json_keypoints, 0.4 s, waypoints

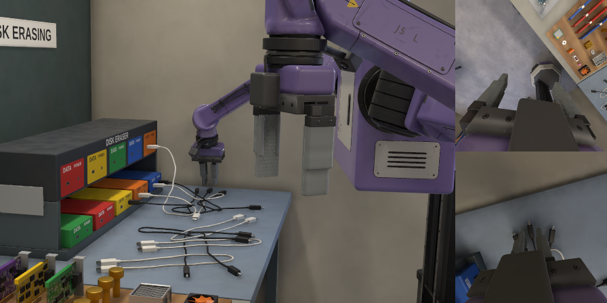R 450 -673 902, -5 -27 -96, -98 19 0, 23. L 258 521 1160, 0 0 -100, 48 -88 0, 94. Base. Camera 290 1198 1292, 6 -99 -16, -100 -6 2
{"right": {"points": [456.8, -641.0, 1017.2, 471.3, -677.2, 901.7, 429.2, -669.1, 901.9]}, "left": {"points": [258.2, 521.4, 1280.3, 285.7, 471.4, 1160.3, 230.7, 571.2, 1160.2]}, "base": [0.0, 0.0, 0.000]}

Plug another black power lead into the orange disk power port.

{"right": {"points": [456.5, -641.0, 993.3, 471.3, -677.2, 877.8, 429.3, -669.0, 877.8]}, "left": {"points": [258.9, 520.7, 1280.1, 285.9, 470.2, 1160.2, 232.2, 570.8, 1160.1]}, "base": [0.2, 0.0, 0.001]}
